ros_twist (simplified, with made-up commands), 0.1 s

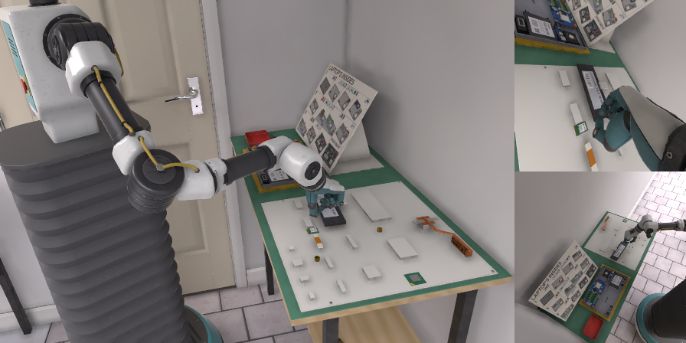R 429 -459 47, 0 0 -100, 96 27 0, 0, tips 18 36 106, 19 57 107, 6 43 74, -10 40 66, -21 39 59. Base. Camera -188 -1114 642, 49 74 -46, 81 -58 -7

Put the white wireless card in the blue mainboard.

twist: {linear: {x: -0.035, y: -0.001, z: 0.017}, angular: {x: 0.00, y: -0.04, z: 0.00}}
gripper: {position: 0.001}
thumb: {thumb_x: 0.000, thumb_y: 0.000, thumb_z: 0.000}
index: {index_x: 0.000, index_y: 0.000, index_z: 0.000}
middle: {middle_x: 0.000, middle_y: 0.000, middle_z: 0.000}
ring: {ring_x: 0.000, ring_y: 0.000, ring_z: 0.000}
little: {little_x: 0.000, little_y: 0.000, little_z: 0.000}
cmd_vel: {linear: {x: -0.110, y: 0.000}, angular: {z: 0.00}}
